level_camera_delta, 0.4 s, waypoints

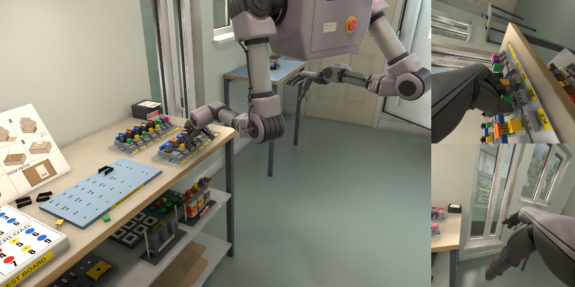R 354 445 1452, -56 81 19, -31 -42 86, 96, tips 15 -12 123, 26 105 124, 5 106 125, -16 106 122, -40 102 103. L -137 598 1273, -57 79 23, -30 6 -95, 5, tips 15 -25 127, 21 -52 123, 5 -39 108, -11 -40 66, -27 -38 59. Base. Camera 655, -1 44 90, 100 3 0

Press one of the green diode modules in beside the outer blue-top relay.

R502500499500500500500i500500500r500500500 L507520493499500498495t504483496i499513493m500490510r500500500l500500500 B500500500
